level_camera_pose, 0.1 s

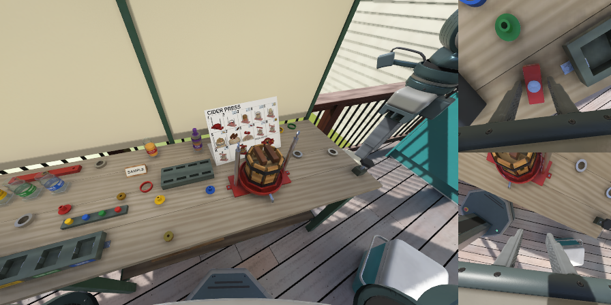R 374 288 291, 0 100 0, 86 0 51, 49. L -953 644 17, 0 100 0, 99 0 -13, 55. Base. Head -1 46. Camera 665, 0 72 69, 100 0 0
R593572323500600500586500551049 L262661254500600500599500487055 B500500500 E500500

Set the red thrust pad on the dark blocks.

R594572323 L261662254500600500599500487055
